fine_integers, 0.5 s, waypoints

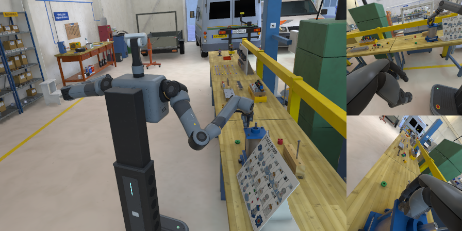R 342 -548 240, 9 -3 -100, 99 7 9, 2, tips 17 37 123, 24 54 124, 6 56 124, -14 43 56. L 335 381 283, -33 -27 -91, -65 76 0, 15, tips 17 -24 124, 25 -69 125, 6 -44 75, -13 -40 67. Base. Camera -1135 -792 933, 83 41 -38, 42 -90 -7
34227,-54831,23967,20913,22311,626,189,1688,3662,12266,2414,5413,12387,560,5590,12415,-1357,4294,5623,33461,38066,28301,9389,-25539,2046,1541,1661,-2433,12353,2547,-6865,12533,560,-4384,7483,-1308,-4013,6720,0,0,0

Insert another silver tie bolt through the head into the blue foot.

34237,-54844,23556,20910,22310,626,0,1674,4136,12112,2411,5180,12293,560,5333,12319,-1347,4299,5615,33468,38069,28297,9389,-25539,2046,1569,1670,-2433,12355,2510,-6873,12530,560,-4335,7504,-1307,-3992,6727,-1,0,1
